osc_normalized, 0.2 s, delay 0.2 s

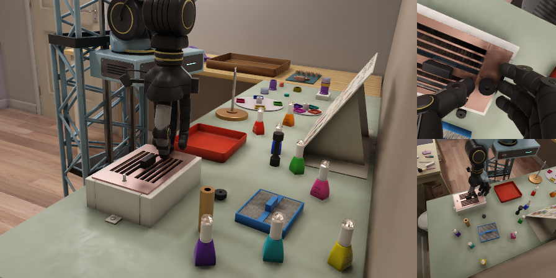R 437 -306 91, 0 -1 -100, -46 89 -1, 35, tips 0 -30 175, 30 27 177, 0 28 178, -30 28 178. Camera 921 -913 407, -49 79 -36, 84 54 6

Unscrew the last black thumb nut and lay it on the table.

[-0.006, -0.004, 0.013, 0.010, 0.010, 0.000, 0.70, 0.000, 0.010, -0.004, 0.000, -0.013, -0.002, 0.000, -0.007, 0.000, 0.000, -0.010, 0.000]
